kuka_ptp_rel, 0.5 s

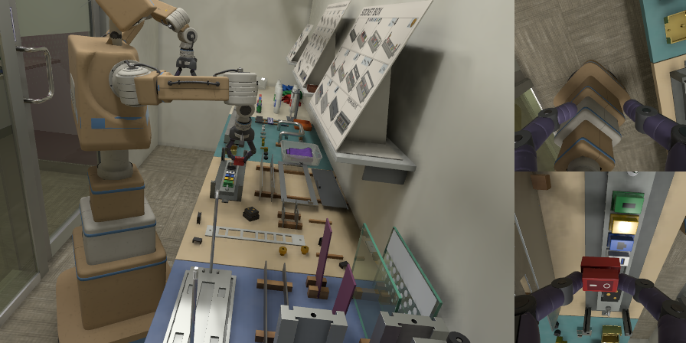R joints 101 37 -103 104 -64 3 6, 430 -190 120, 14 26 -95, -88 48 0, 28, tips 0 -23 145, 0 22 146. L joints 145 29 -122 115 -67 40 -54, 346 235 283, 0 0 -100, 71 -70 0, 45, tips 0 31 146, 0 -31 146. Torso joints 474. Base. Camera -169 -1300 627, 48 78 -40, 87 -48 12

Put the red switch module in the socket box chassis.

R: PTP_REL {A1 -3.51, A2 -20.69, A3 -1.41, A4 -18.56, A5 3.43, A6 -0.14, A7 3.69}
R: GRIP(13.3)
L: PTP_REL {A1 0.25, A2 0.00, A3 0.09, A4 0.00, A5 -0.12, A6 0.23, A7 -0.01}
L: GRIP(45.2)
SET_torso({t1 -1.3})
